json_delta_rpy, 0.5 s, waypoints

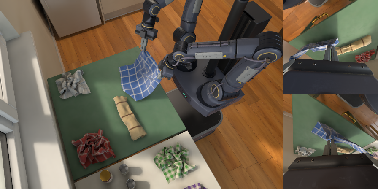R 327 -215 990, 33 21 -92, -54 84 0, 2. L 335 -1 989, 29 -20 -94, 57 82 0, 3. Base. Camera 651 490 1867, -19 -44 -88, -90 44 -3

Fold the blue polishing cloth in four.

{"right": {"position": {"x": -1.7, "y": 57.2, "z": 54.5}, "rotation": {"roll": -1.2, "pitch": 2.5, "yaw": -1.0}, "grip": 0.00}, "left": {"position": {"x": -2.4, "y": 56.1, "z": 53.9}, "rotation": {"roll": 1.9, "pitch": 2.4, "yaw": 0.0}, "grip": 0.04}}
